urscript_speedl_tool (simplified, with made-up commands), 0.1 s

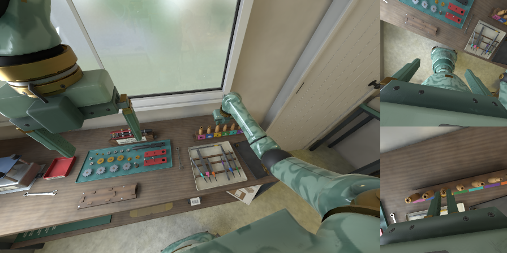R 172 527 531, -6 94 33, 99 0 17, 15. L -162 193 144, 1 100 1, 95 -1 31, 110. Base. Camera 1350, 0 73 69, 100 0 0

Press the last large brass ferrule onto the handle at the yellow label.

right: speedl(in_tool([-0.017, -0.004, 0.046, 0.00, 0.00, 0.00]), a=5)
right: rq_move(255)
left: speedl(in_tool([0.000, 0.000, 0.000, 0.00, 0.00, 0.00]), a=5)
left: rq_move(0)
set_base([0.000, 0.000, 0.00])
